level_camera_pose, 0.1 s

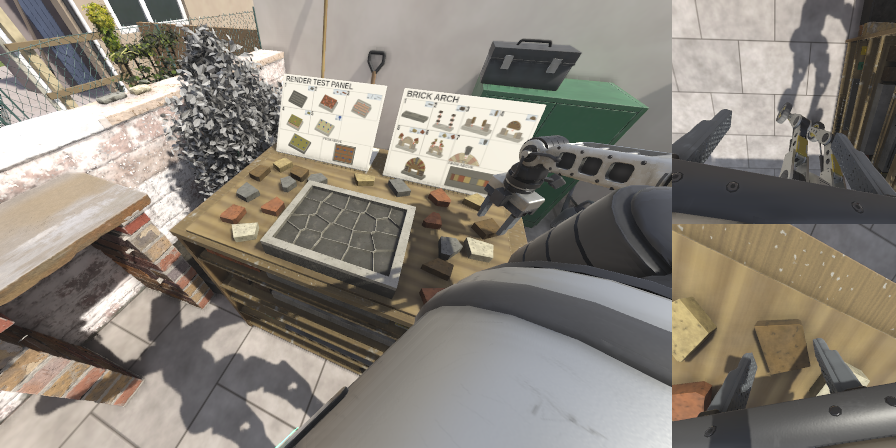R 429 446 426, 0 100 0, 27 0 -96, 63. L -494 141 -90, 0 100 0, 55 0 83, 110. Base. Head -37 47. Camera 499, 0 73 68, 100 0 0
R607612356500600500527500404063 L377535228500600500555500583110 B500500500 E500500

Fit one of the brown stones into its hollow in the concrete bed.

R607615356500600501527500404063
